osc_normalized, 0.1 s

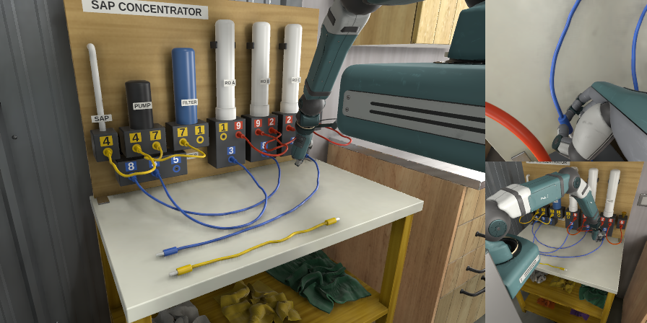R 695 -267 60, 53 -66 -53, -1 62 -78, 2, tips 19 34 106, 19 58 108, 7 46 62. Camera -136 478 404, 82 -48 -32, -51 -86 1

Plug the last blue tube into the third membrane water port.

[0.028, -0.002, 0.013, 0.000, 0.000, 0.000, 1.00, 0.000, 0.000, 0.000, 0.000, 0.000, 0.000, 0.000, 0.000, 0.000]
